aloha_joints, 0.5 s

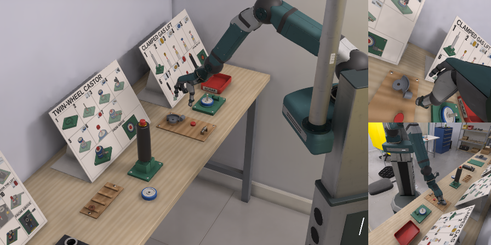R joints -37 64 85 -10 14, 579 418 97, -2 16 -99, 90 44 5, 45, tips 15 5 124, 15 88 125, 6 44 74. Torso joints 782. Base. Camera -1292 923 1374, 78 -21 -59, -27 -96 -1
[-0.645, 1.120, 1.483, -0.171, 0.236, 0.47, 0.015, 0.005, 0.124, 0.015, 0.088, 0.125, 0.006, 0.044, 0.074, 0.782, 0.000, 0.000, 0.000]

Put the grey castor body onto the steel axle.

[-0.717, 1.174, 1.411, -0.140, 0.601, 0.47, 0.015, 0.005, 0.124, 0.015, 0.088, 0.125, 0.006, 0.044, 0.074, 0.782, 0.000, 0.000, 0.000]
